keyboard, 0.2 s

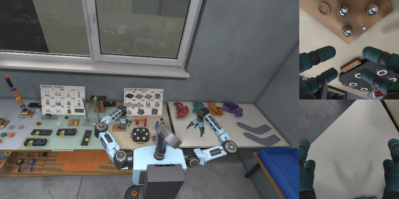R 507 1029 873, 0 100 -1, -81 1 59, 112, tips 19 -66 131, 19 66 131, -19 66 131, -19 -66 131. L -108 1191 980, 19 97 -16, 66 -1 75, 32, tips 19 24 109, 19 -24 110, -19 -24 110, -19 24 110. Base. Camera 1236, 7 64 77, 99 -10 0

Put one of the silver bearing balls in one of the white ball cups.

L> f2 s1 z3 thumb 0 1 0 index 0 -1 -1
